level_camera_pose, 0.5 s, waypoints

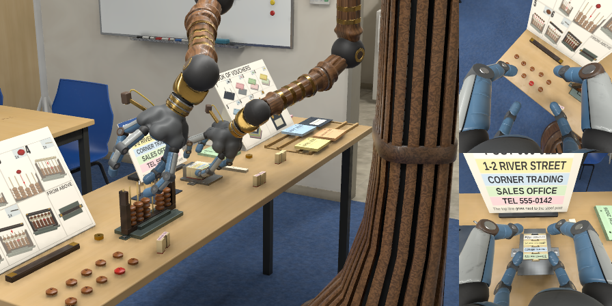R -103 708 2244, -64 65 40, 77 53 36, 78, tips 0 -48 178, 46 0 178, 2 50 178, -49 -2 178. L -228 532 1585, -57 82 -7, -66 -41 63, 106, tips 0 63 179, 63 0 179, 0 -63 179, -63 0 179. Base. Camera 772, 0 29 96, 100 1 0
R474677811436565540577553536078t500500500i500500500m500500500r500500500 L443633646443582493434459563106t500500500i500500500m500500500r500500500 B500500500

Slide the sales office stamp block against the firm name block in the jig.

R474677811436566540577553536082t500495500i507500501m498504500r496502501 Lm500499500
